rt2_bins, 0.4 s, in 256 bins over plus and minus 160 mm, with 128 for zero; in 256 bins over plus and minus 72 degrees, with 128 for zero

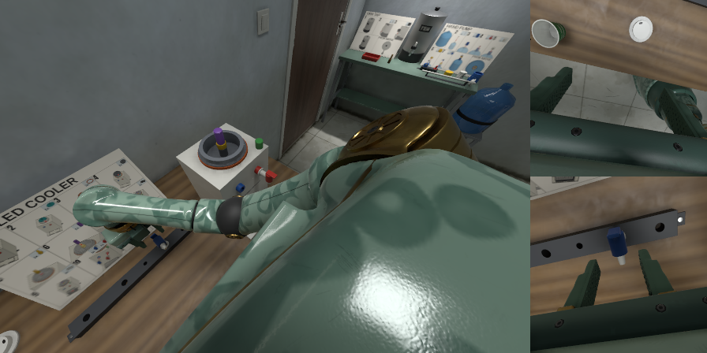R 475 15 123, 0 1 -100, -2 -100 -1, 50. L 301 415 347, 1 0 -100, 0 -100 0, 110. Base. Camera 90 -58 671, 36 -47 -80, -79 -61 0

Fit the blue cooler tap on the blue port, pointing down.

0 129 128 124 128 128 128 140 128 128 128 128 128 128 0 128 128 128
